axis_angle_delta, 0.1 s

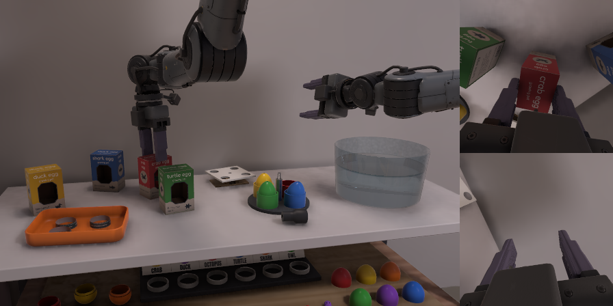R 474 -20 232, 93 28 -22, 28 -20 94, 64. L 505 369 104, -8 -4 -100, 86 50 -9, 51. Base. Camera -522 402 371, 95 -21 -25, -21 -98 0

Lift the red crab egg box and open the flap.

right position: 0.0 0.0 0.0
left position: 0.0 0.0 0.0; gripper: 4.9
base: 0.0 0.0 0.0
